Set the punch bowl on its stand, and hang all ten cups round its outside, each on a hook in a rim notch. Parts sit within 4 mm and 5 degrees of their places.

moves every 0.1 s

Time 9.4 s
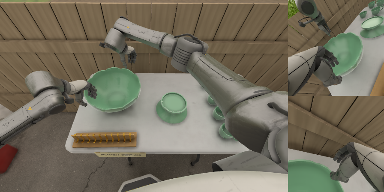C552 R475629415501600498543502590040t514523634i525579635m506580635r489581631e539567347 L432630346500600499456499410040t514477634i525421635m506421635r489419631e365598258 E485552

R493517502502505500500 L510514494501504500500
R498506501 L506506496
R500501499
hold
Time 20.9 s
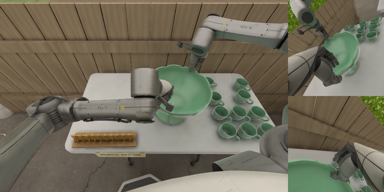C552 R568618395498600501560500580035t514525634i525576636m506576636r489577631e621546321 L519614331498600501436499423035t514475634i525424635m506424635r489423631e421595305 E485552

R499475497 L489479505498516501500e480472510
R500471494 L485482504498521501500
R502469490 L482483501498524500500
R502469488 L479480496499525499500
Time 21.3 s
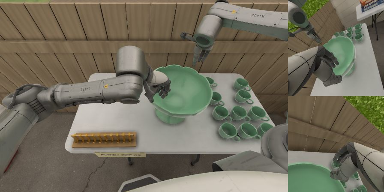C552 R569606392498600502560500580034t514525634i525576636m506576636r489577631e623541319 L512606332496600499415497447035t514475634i525424635m506424635r489423631e411584308 E485552

R502471487 L477477491499525499500
R503474487 L476475487499523498500
R502477488 L477475485499521498500
R502482490 L481480486500516498500
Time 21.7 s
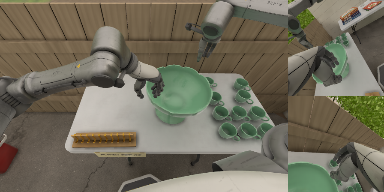C552 R570596387498600502560500580034t514525634i525576636m506576636r489577631e626535315 L503596327499600500402499478035t514475634i525424635m506424635r489423631e399575307 E485552

R501488493 L487486489500511498500
R501493496 L492492493499506499500
R500496498
hold
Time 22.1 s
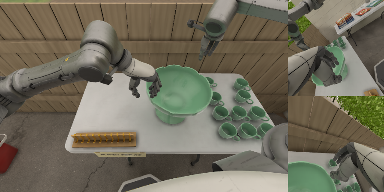C552 R571593386498600501560500580034t514525634i525576636m506576636r489577631e627533314 L500593325500600500401500485035t514475634i525424635m506424635r489423631e395573306 E485552

hold
hold
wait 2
R498499498 L498500498
hold
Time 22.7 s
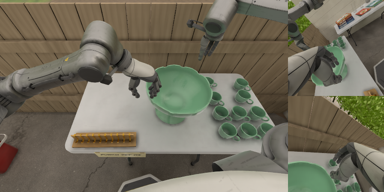C552 R570593386498600501560500580034t514525634i525576636m506576636r489577631e627533314 L500593325500600499401500485035t514475634i525424635m506424635r489423631e394573305 E485552

R498499498
hold
hold
B500499499
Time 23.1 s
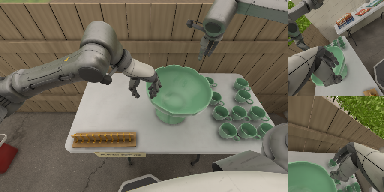C552 R570594386498600501560500580034t514525634i525576636m506576636r489577631e627533314 L500593325500600499401500485035t514475634i525424635m506424635r489423631e394573305 E485552

B499492495
B497481488
B495469480
B494459473
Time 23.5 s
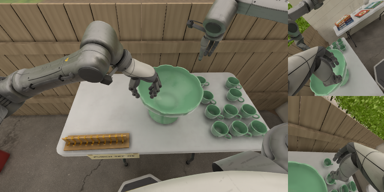C552 R571593386499600501560500580034t514525634i525576636m506576636r489577631e626533315 L501593325501600500401501485035t514475634i525424635m506424635r489423631e393573304 E485552

L506499499 B493451468
B491445465
B490443463
B491444463
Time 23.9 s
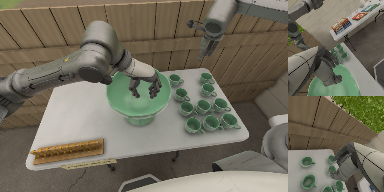C552 R570594386498600501560500580034t514525634i525576636m506576636r489577631e623533315 L500593325500600499401500485035t514475634i525424635m506424635r489423631e390573303 E485552

B492448465
B492453469
B494460474
B496470481
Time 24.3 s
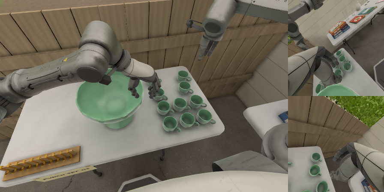C552 R569594386498600501560500580034t514525634i525576636m506576636r489577631e623533315 L499593325500600500401500485035t514475634i525424635m506424635r489423631e390573304 E485552

B497482488
hold
hold
hold
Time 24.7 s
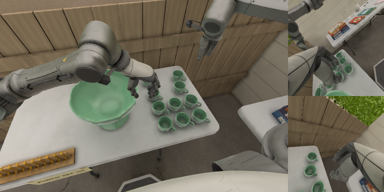C552 R569593386498600501559500580034t514525634i525576636m506576636r489577631e627533315 L499593325500600500401500485035t514475634i525424635m506424635r489423631e394573305 E485552

hold
hold
hold
hold
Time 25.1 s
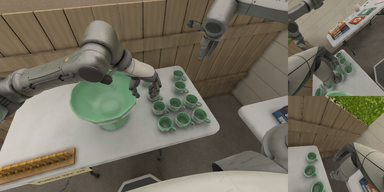C552 R570594386498600501560500580034t514525634i525576636m506576636r489577631e627533314 L500593325500600499401500485035t514475634i525424635m506424635r489423631e394573305 E485552

hold
hold
hold
E504499
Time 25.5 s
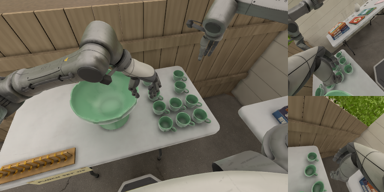C552 R570593386498600501560500580034t514525634i525576636m506576636r489577631e627533314 L500593325500600499401500485035t514475634i525424635m506424635r489423631e394573305 E485552

E524498
E552496
E576495
E579495
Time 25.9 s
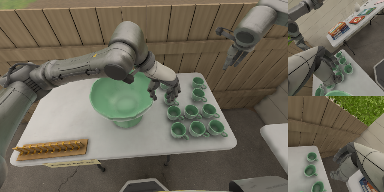C551 R596594371498600502572500569034t514525634i525576636m506576636r489577631e639534291 L516594323500600499400500502035t514475634i525424635m506424635r489423631e408573322 E495551

E560496
hold
hold
hold
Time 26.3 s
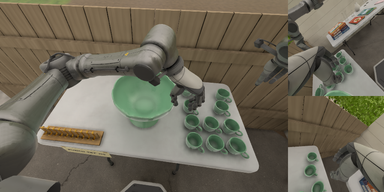C550 R622594348499600502585500553034t514525634i525576636m506576636r489577631e649534260 L535594317500600499403500523035t514475634i525424635m506424635r489423631e429573338 E507550

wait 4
Lt500502501i500497501m500502499
Lt498510502i498487503m499513491r500507497
Lt496523502i496476502m499526472r499525481
Lt495528499i493470498m500525457r500533459
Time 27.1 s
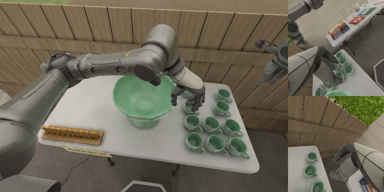C550 R623594348499600502585500552034t514525634i525576636m506576636r489577631e649534260 L535594317500600499403500523045t512486636i523410638m506439624r488434626e429573338 E507550

Lt497523498i494479497m501513463r501524451
Lt498514497i496488497m501504477r501507466
Lm501502491r501500481
Lm500501494r500499492
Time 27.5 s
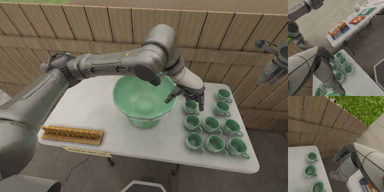C550 R623594348499600502585500552034t514525634i525576636m506576636r489577631e649534260 L535594317500600499403500523073t509509633i517388634m506453585r489457576e429573338 E507550

Lt500498500i499501500m500500496
L494500501500499500500t501494501i500504501m500499497
L488501504499497500500t502491501i500507501
L476503510497494500500t502490500i500507500
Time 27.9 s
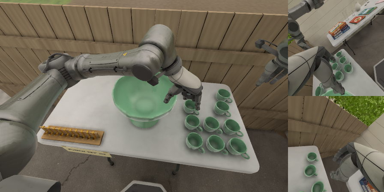C550 R623594348498600502585500552034t514525634i525576636m506576636r489577631e648534260 L533594318500600499402500521064t510504634i516396637m507453580r489457572e427573338 E507550

L464505517496491500500t502490500i500506499
L454506522496489499500t502490500
L447508525495487499500t502490500i500505499
L444509525495486500500t502489500i500507500
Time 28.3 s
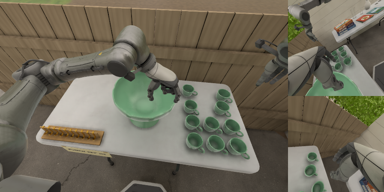C550 R623594348498600502585500552034t514525634i525576636m506576636r489577631e649534260 L515597327502600492400502505047t512491634i516403636m507453580r489457572e406576331 E507550

L443509525495485501500t502490500i500509500
L443510523496485501500t502490500i500510500
L443511521496485500500t502491500i500511500
L442512518497485500500t501493500i500511500
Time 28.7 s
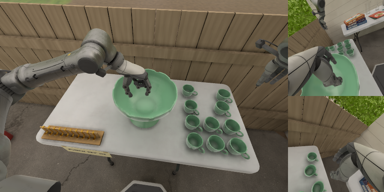C550 R623594348498600502585500552034t514525634i525576636m506576636r489577631e649534260 L494601337504599487401502485031t514480634i516413636m507453580r489457572e382575317 E507550

L442512516498485501500t501494500i500511500
L442514513498485501500t499499499i500506499r500500499
L442516511498484501500t500503500i500501500
L442518509498484502500t500501500i500502500
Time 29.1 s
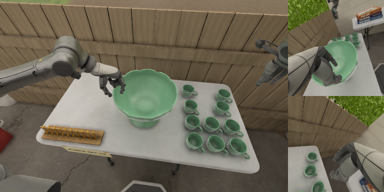C550 R623594348498600502585500552034t514525634i525576636m506576636r489577631e649534260 L466608345508598484408501460021t514475634i517424635m507453580r489457571e364570298 E507550

L442520507499484502500t500498500
L443523505500484502500t501496501r500500501
L443525503500484503500t501490498i501511497m500500499r500500499
L444527500500484503500t500501500i500501500r500500499
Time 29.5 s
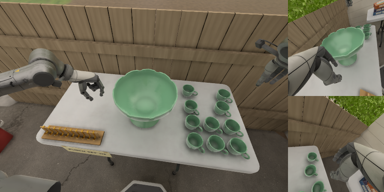C550 R623594348498600502585500552034t514525634i525576636m506576636r489577631e649534260 L444617347509598484419498441018t515473634i517426636m507453580r489457571e352563280 E507550

L444528498500484503500t500501500i499498500m500500501r501500500
L445529495500484504500m500500501r500500501
L445530493501484504500
L445530491502484504500
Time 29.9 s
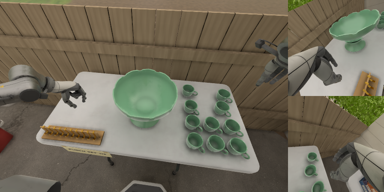C550 R623594348499600502585500552034t514525634i525576636m506576636r489577631e649534260 L417631347508599487438495422017t515473634i516426635m507453580r489457571e347554265 E507550

L444529489502484504500e495493474
L445528486502484504500
L444527484503483505500
L445526482504483505500
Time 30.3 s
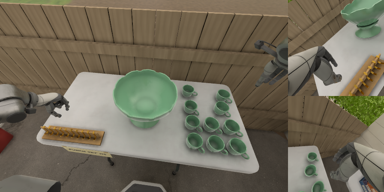C550 R623595348499600502585500552034t514525634i525576636m506576636r489577631e649534260 L392644342505599491459494409017t515473634i516426635m507453580r489457571e345551253 E507550

L445525479504483504500
L449522478504484503500
L455519480505486503500
L466514485504489503500
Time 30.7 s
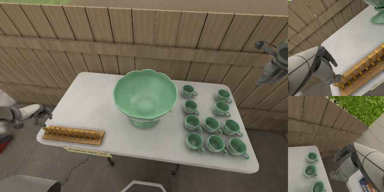C550 R623595349499600502585500552034t514525634i525576636m506576636r489577631e649534261 L373653335503600497479498402017t515473634i516426635m507453580r489457571e345559236 E507550

L478509489502493503500
L489504494501496502500
hold
hold
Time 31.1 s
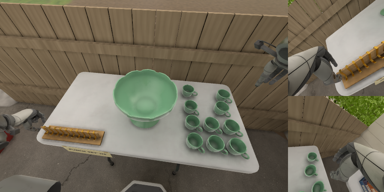C550 R623595349499600502585500552034t514525634i525576636m506576636r489577631e649534261 L364656331500600500488500401017t515473634i516426635m507453580r489457571e346564230 E507550

hold
hold
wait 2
L503499500
hold
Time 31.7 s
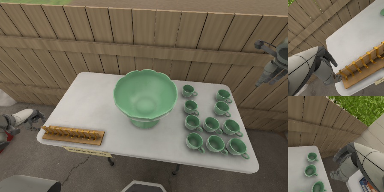C550 R623595349499600502585500552034t514525634i525576636m506576636r489577631e649534261 L364656332500600500488500401017t515473634i516426635m507453580r489457571e346564230 E507550

hold
hold
L500502499t500498500i500501500
L500506499501500500500t501495500i500504500
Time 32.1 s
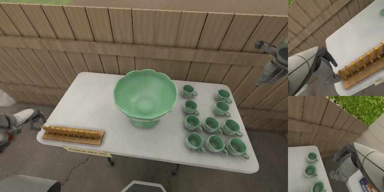C550 R623595349499600502585500552034t514525634i525576636m506576636r489577631e649534261 L365657332500600501488501401016t515472634i516427635m507453580r489457571e346565230 E507550

L499510500
L499511500t501496500i500504500
L500509499t500497500i500504500
L500507499t500497500i500504500
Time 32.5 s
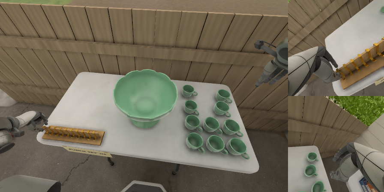C550 R623595349499600502585500552034t514525634i525576636m506576636r489577631e649534261 L364661332500600501488501401009t516467634i517431635m507453580r489457571e347570230 E507550

Lt500497500i500504500
L501500499t500497500i500504500
Lt500497500i500504500
Lt501497500i501504500
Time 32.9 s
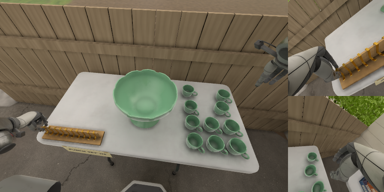C550 R623595349499600502585500552034t514525634i525576636m506576636r489577631e649534261 L364662332500600501488501401003t516464634i517436635m507453580r489457571e347571230 E507550

Lt501497500i501505500
Lt500499500i500502500
L500498499t500495498i500506498m500500498r500500499
L500495499t501490497i502510496m500500496r500500497
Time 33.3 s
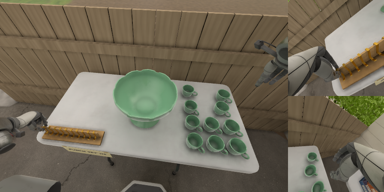C550 R623595349499600502585500552034t514525634i525576636m506576636r489577631e649534261 L364662332500600501488501401001t516463634i517438636m507453579r489457571e347570230 E507550

L500490499t501488496i502511496
L500481499t501487496i502511496m500500497r500500497
L501472499t501488496m500500497r500500497
L504466501500501500500t501488496m500500497r500500497
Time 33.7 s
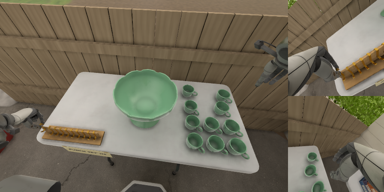C550 R623595349499600502585500552034t514525634i525576636m506576636r489577631e650534261 L364655332500600501488501401000t516462634i518439635m507453576r489456567e346564230 E507550

L509464504500503501500t501488496m500500497r500499497
L519464510499506501500t501488496m500500497r500499497
L530465516498509502500t501488496m500500497r500499497
L541467521498513502500t501489497m500500497r500499497
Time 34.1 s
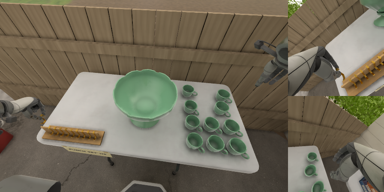C550 R623595349499600502585500552034t514525634i525576636m506576636r489577631e649534261 L372640336498600500480500402000t517462634i518439635m507453572r489455563e344549237 E507550

L549469524498517502500
L549473523498518501500t501488497m500499497r500499498e506469547
L545475521498518501500e504492534
L545476519499520500500e501521525
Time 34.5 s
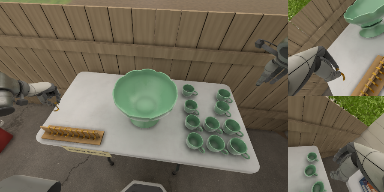C550 R623594348499600502585500552034t514525634i525576636m506576636r489577631e649534260 L392627346495600498456496410001t516462634i518439635m507452568r489454561e346537254 E507550

L549476520499523499500e501538528
L552478520498526498500
L552480520498527498500
L551481520499527498500
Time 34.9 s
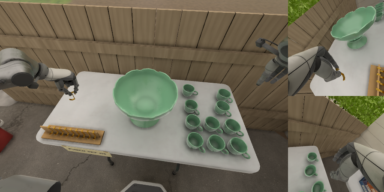C550 R623593349499600502585500552034t514525634i525576636m506576636r489577631e649534260 L414618355495600497426495433001t516462634i518439635m507452568r489454560e348552269 E507550

L551483518500526498500
L549486515500527498500
L548490513500527498500
L547494513500526497500
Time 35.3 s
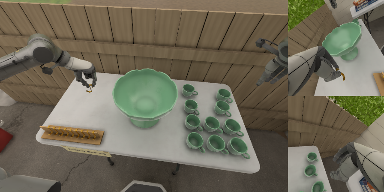C550 R623593348499600502585500552034t514525634i525576636m506576636r489577631e649534260 L435612362497600498406496467001t516462634i518439635m507452568r489454560e357565289 E507550

L547499513500526497500
L544503511501524498500
L539505509501521498500
L530505506501517499500
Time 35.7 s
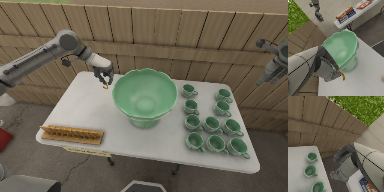C550 R623593348499600502585500552034t514525634i525576636m506576636r489577631e649534260 L456614367500600499400500506001t516462634i518439635m507452568r489454560e371574307 E507550

L520504503501511499500
L510502501501505499500
hold
L499500499500500500500
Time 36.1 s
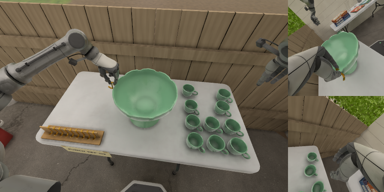C550 R623593348499600502585500552034t514525634i525576636m506576636r489577631e649534260 L460615368500600500401500514001t516462634i518439635m507452568r489454560e377576312 E507550

hold
hold
hold
hold
L498499499
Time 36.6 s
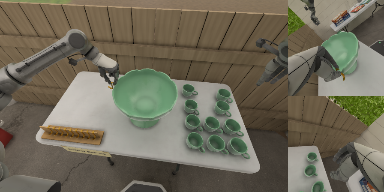C550 R623593348499600502585500552034t514525634i525576636m506576636r489577631e649534260 L460615368500600500401500514001t516462634i518439635m507452568r489454560e377576312 E507550

hold
hold
L499500499
L500502498
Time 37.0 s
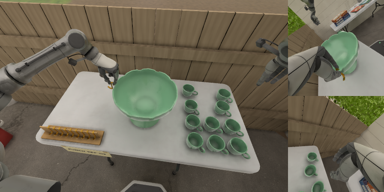C550 R623593348499600502585500552034t514525634i525576636m506576636r489577631e649534260 L460615368500600500401500514001t516462634i518439635m507452568r489454560e376576311 E507550

L502505498500499500500
L503508498500497500500
L503509498501497500500
L502509498
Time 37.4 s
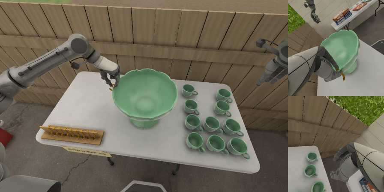C550 R623593348499600502585500552034t514525634i525576636m506576636r489577631e649534260 L461619368500600500401500511001t516462634i518439635m507452568r489454560e377578311 E507550

L501509499
L500509499
L500508499
L499505499
